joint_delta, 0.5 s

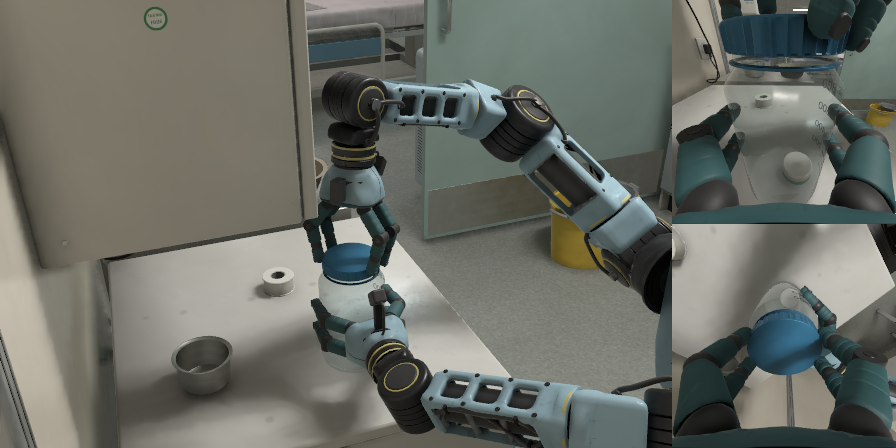R joints -34 141 49 68 -50 99 65, 517 -306 176, 9 9 -99, -70 72 0, 65, tips 20 -39 131, 19 42 131, -19 42 131, -19 -40 131. L joints 105 -14 -124 51 -127 -37 -23, 517 -303 86, 0 -100 -7, -100 0 0, 89, tips 19 53 132, 19 -53 132, -19 -53 132, -19 52 132. Torso joints 485. Camera 780 525 675, -25 -85 -46, -95 30 -4

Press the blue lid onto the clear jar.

R503486492532489476508485t498533491i503449481m503448481r503549481 L498497498493499497504485t500482501i500525501m500524501r500475500
